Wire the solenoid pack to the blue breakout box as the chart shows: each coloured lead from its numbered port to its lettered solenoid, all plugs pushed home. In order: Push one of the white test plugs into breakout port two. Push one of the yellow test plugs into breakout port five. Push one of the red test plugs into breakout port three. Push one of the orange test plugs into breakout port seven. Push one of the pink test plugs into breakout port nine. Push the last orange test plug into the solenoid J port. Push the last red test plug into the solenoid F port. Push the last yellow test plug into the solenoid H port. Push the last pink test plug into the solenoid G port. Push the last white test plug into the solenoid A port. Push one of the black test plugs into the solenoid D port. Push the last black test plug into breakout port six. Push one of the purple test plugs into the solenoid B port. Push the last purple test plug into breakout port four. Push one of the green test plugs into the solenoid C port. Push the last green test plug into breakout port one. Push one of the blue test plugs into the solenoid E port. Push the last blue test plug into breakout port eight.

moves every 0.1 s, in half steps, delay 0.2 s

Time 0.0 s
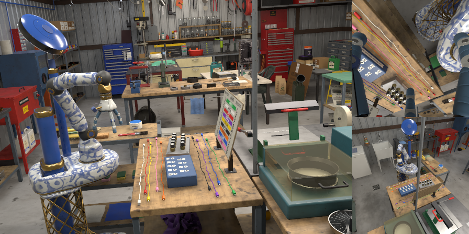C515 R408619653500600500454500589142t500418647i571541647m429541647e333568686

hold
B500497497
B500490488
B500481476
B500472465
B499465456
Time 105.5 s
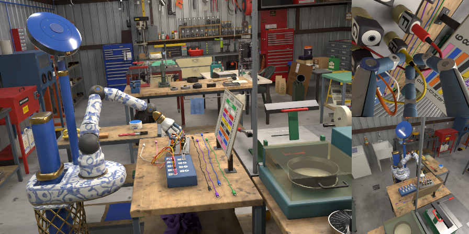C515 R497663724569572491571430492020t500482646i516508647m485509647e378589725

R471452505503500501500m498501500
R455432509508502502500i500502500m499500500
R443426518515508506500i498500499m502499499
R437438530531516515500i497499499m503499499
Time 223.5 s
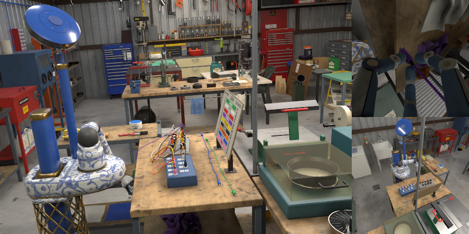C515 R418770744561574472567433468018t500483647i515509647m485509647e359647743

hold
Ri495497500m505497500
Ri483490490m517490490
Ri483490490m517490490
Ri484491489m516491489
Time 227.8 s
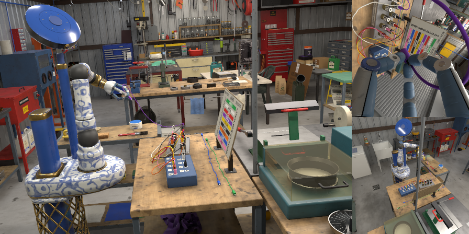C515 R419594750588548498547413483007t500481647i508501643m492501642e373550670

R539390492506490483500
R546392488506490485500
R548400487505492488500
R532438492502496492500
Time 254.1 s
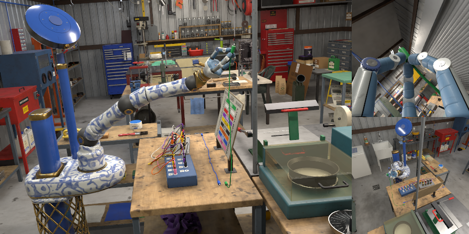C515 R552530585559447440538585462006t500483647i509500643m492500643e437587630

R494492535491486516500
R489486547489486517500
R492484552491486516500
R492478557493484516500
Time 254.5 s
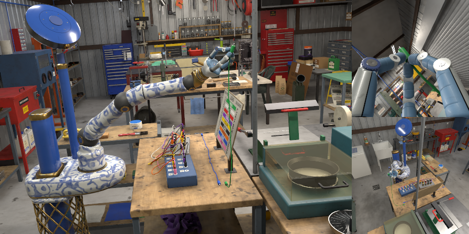C515 R551529590567449446534585461006t500483647i509500643m492500643e429579627

R490472556495484512500e464462518
R492466555497484511500
R495462553499484510500
R493458545499484507500e484486504
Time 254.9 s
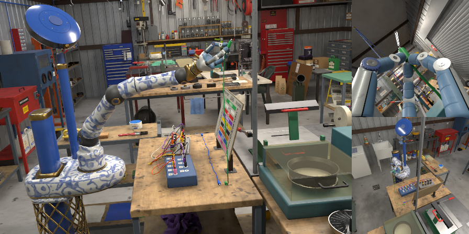C515 R549525602577453457530586460006t500483647i509500643m492500643e421571630

R492456539501486506500e489490504
R495454532503486505500
R497452531504486503500
R495452523504486503500e506500511
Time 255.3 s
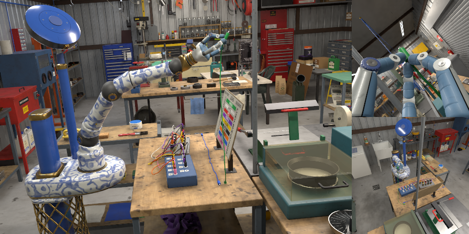C515 R548517611583457465529588463006t500483647i509500643m492500643e419569632

R490454515505486502500e505500509
R482456508511486499500e497494506
R474460503516486496500e489492497
R476470493519484494500e488496486
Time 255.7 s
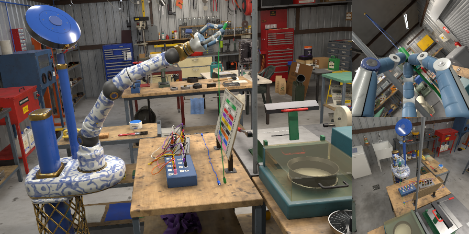C515 R547505617588460473532590470006t500483647i508500643m492500643e419568635

R482480485523482492500
R484484479526480490500
R482484476528480489500
R477482471528482489500
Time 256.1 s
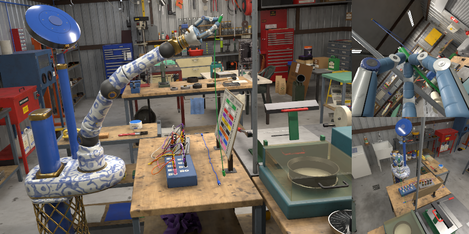C515 R542500617589460477538591486006t500483647i508500643m492500643e417567633

R477482471525484491500
R477484471521486493500
R479488470515486494500
R485494469507488496500e484488504
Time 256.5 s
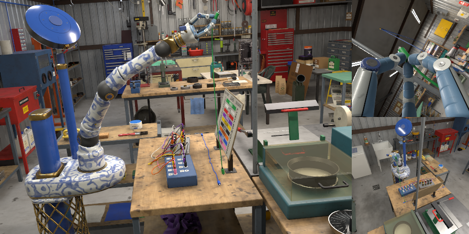C515 R537496610588457482546588513006t500483647i508500643m492500643e414567628

R488498466501492497500e489482526
R483498466495490498500e494488517
R475496459490488499500e492502490
R461502455488486500500e476504465
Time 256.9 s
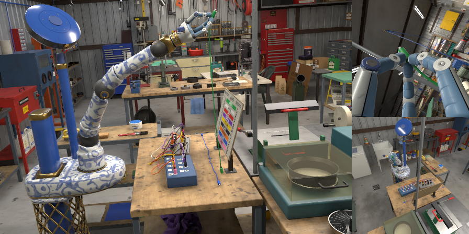C515 R534494604588455487547586521006t500483647i508500643m492500643e411565630

R440502458486484499500e452500454
R419498465482482496500e436492458
R407498469481482495500e432490469
R406500474484482495500
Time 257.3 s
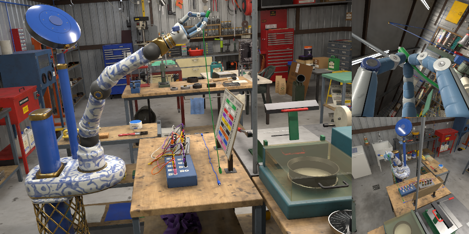C515 R523494595589454502546587517006t500483647i508500643m492500643e402565622

R407500481485482494500
R406498488485482490500
R405498493488482486500
R412498498490482485500
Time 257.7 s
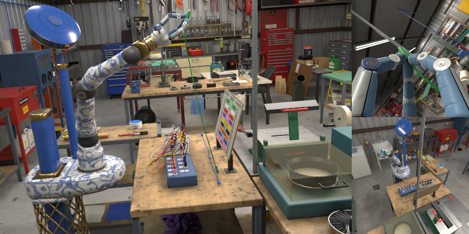C515 R503494590585451518548587512006t500483647i508500643m492500643e388563618

R419498502489480481500
R428506501490478478500
R436516499489478476500
R444520501489478476500e491522466
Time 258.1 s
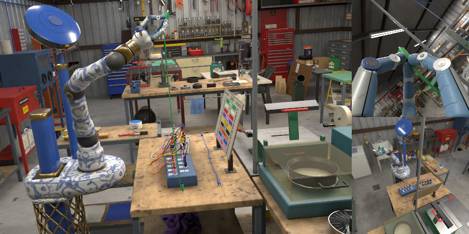C515 R484494590575443533556582512006t500483647i508500643m492500643e377563615

R452520504491478475500e498524467
R461520503490480478500e503526464
R467522502490482482500
R475522505491484487500
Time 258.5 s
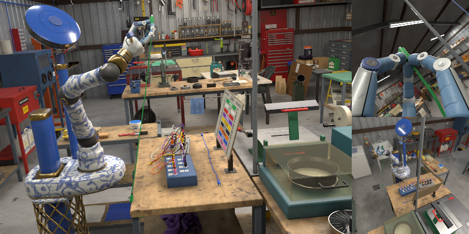C515 R472499590559434547567572516006t500483647i508500643m492500643e375568608

R482520505489486492500
R490514503
R496506502497496499500
hold
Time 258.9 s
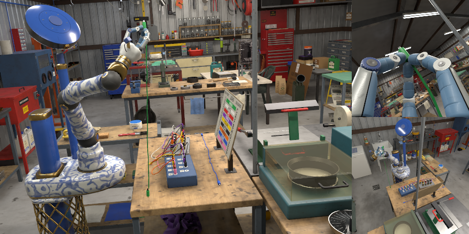C515 R466504591549434557571568518006t500483647i508500643m492500643e376571604

hold
hold
R500500500
hold
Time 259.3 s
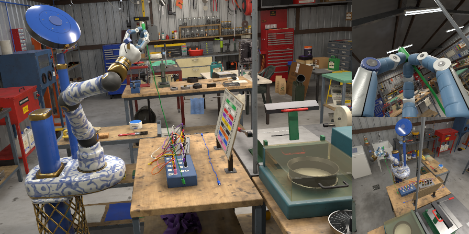C515 R466504591548434558571568519006t500483647i508500643m492500643e377572604

hold
R501502511496498502500
R505506525490496508500
R509512541487494514500
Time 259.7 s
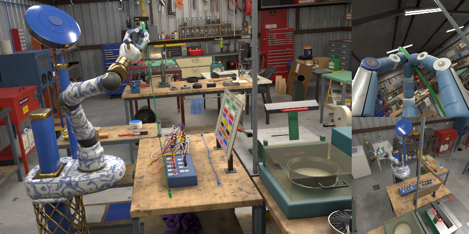C515 R466504591548435559571568519006t500483647i508500643m492500643e377572604

R513516552486492519500
R518522566481490524500
R521528575480488525500
R520532585478488526500
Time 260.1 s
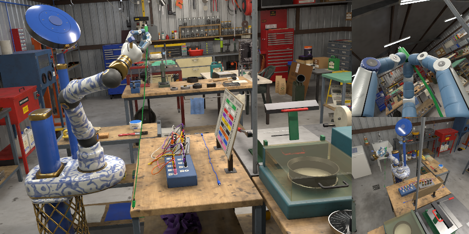C515 R468507599551444566563576516006t500483647i508500643m492500643e377569607

R517538593476488527500
R512544596475486525500e504470548
R508546594476484522500
R503548592475484521500
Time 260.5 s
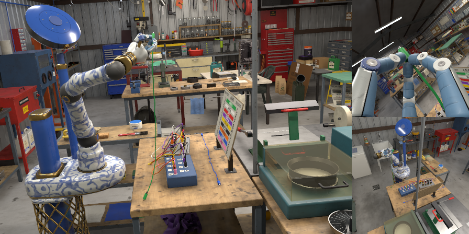C515 R473516621553469579544590506006t500483647i508500643m492500643e377562617

R497550591474484519500
R492552589474480515500
R491556587473478513500
R492560584469478510500e514486538
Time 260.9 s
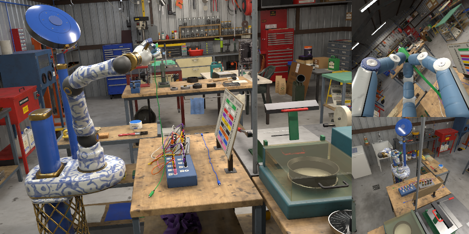C515 R473528642546492588530595493006t500483647i508500643m492500643e378557626

R489562584466478509500
R488564582466476509500
R489566579467476507500
R490568577468478504500
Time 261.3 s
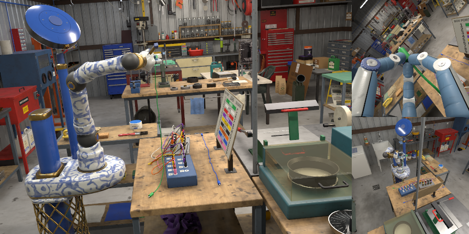C515 R470542661531516594525594476006t500483647i508500643m492500643e380554634

R490570577467478502500
R491572574465480499500e512490546
R492572573463480495500e508488555
R491574574459480493500
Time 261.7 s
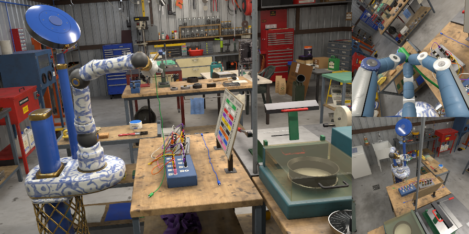C515 R468559678514539591529586458006t500483647i508500643m492500643e383552642

R489576570454478491500
R485576568451478486500
R483578569449478482500e491500645
R482582571449478482500e482512640
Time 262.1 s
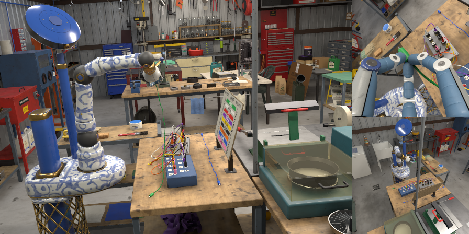C515 R465576693504565576542567440006t500483647i508500643m492500643e383550659

R477580565450476480500e469522629
R475580562453478478500e454528615
R475580566458480478500
R481578570461480476500
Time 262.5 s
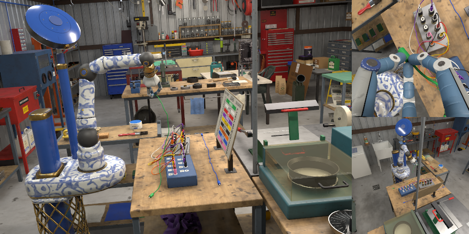C515 R461595707505588547562534429006t500483647i508500643m492500643e377555687

R487574571463480475500
R496568580464480472500
R507560587462478468500
R521550591461476467500
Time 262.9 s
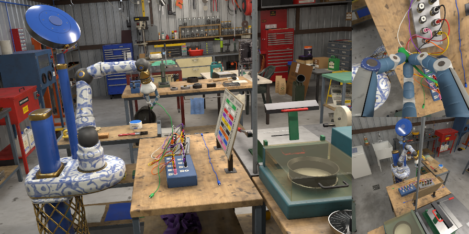C515 R458613722518596521576501434006t500483647i508500643m492500643e365564706

R532542592464474467500
R544540588466476468500
R555542584467478470500e509578570
R559546570471480473500
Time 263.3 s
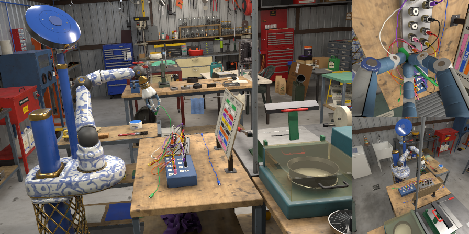C515 R463624741539592499582465455006t500483647i508500643m492500643e362578722

R560550551476482477500
R553554530482484480500
R544560514490490485500
R532560505496494493500
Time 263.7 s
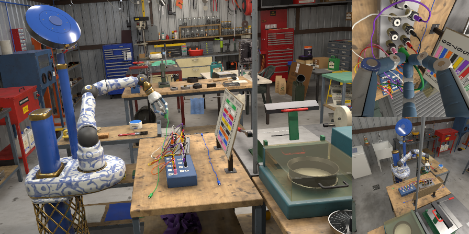C515 R476635754556582486578442477006t500483647i508500643m492500643e367593734

R523558501499498498500
R515552498
R508544498
R503536501
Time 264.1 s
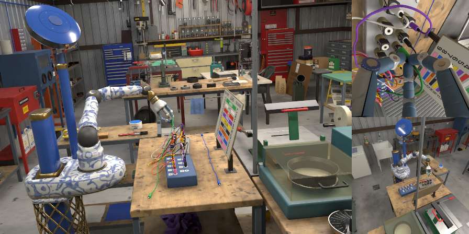C515 R483649756560578484576438482006t500483647i508500643m492500643e370599737

R502530499
R500520500
hold
R500500500
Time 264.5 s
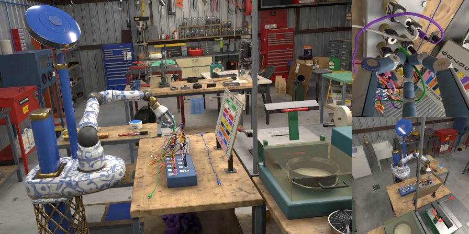C515 R484656755560579485576438482006t500483647i508500643m492500643e370602738

hold
hold
R499504498502500499500
R496512497503500496500e489512504
R496518497
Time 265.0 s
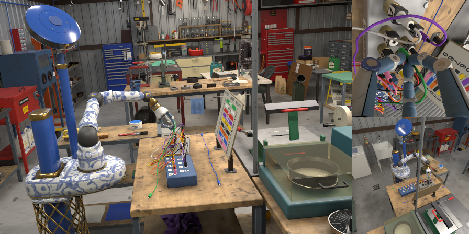C515 R484657756560578485576438481006t500483647i508500643m492500643e370602738

R497516499
R500514500
R500512500
R500510500
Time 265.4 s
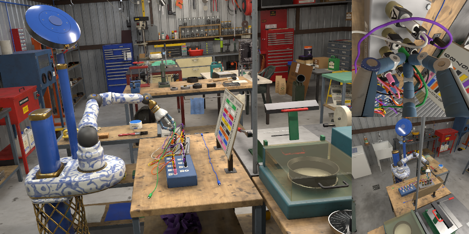C515 R483660755561578486575437481006t500483647i508500643m492500643e368604739

R499508498
R499508498
hold
hold
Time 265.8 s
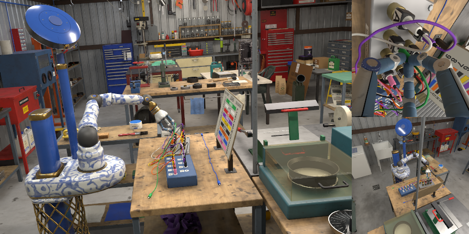C515 R483662755562577486575437481005t500483646i507500643m493501643e368605739

R496510502
R495516503
R496520502
R498524501
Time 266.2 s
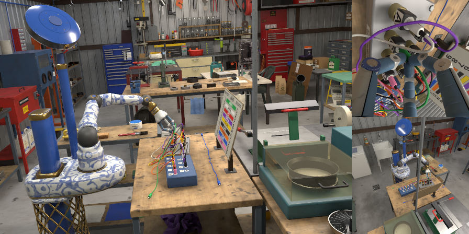C515 R483663755562577486575437481005t500483646i508502643m493502643e367605740

R498526501
R498522501
R500522500
hold
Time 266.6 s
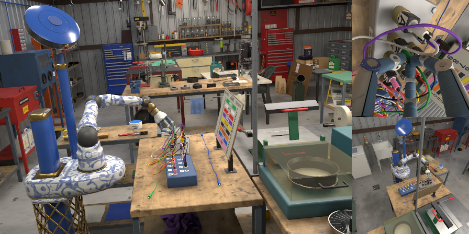C515 R482664756562577486574436481006t500483646i508504643m493504643e367606740

hold
R509506500i506503502m494502502
R512494498i509504504m490504504
R510492497i511506504m488505504
R504490498i509505504m490505504
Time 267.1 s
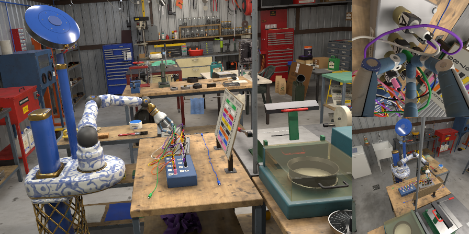C515 R482664756562577486575437481008t500483646i508505644m492505643e368606740

R488472502i502502501m498501501
R475452505i498499500m502500500
R464430506
R461416503502502499500i498499499m503499499
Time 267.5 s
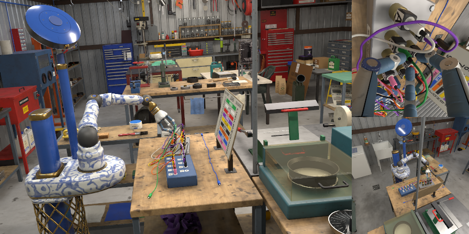C515 R481660756561578486575437481022t500483646i518510648m482510648e366603738

R462400494509506495500i499499499e462466477
R473398476518514492500e463464475
R505428443532524487500e473468476
R537466413543534479500
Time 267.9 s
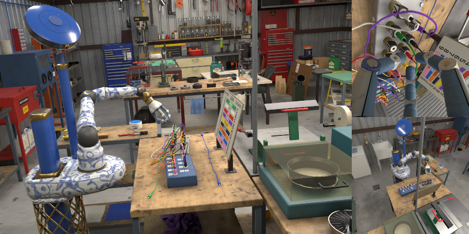C515 R473640755563577488573436475018t500483646i515509647m485509647e357594733

R554492399545538470500
R558502395542540465500
R556502394539542463500
R552502396535542460500
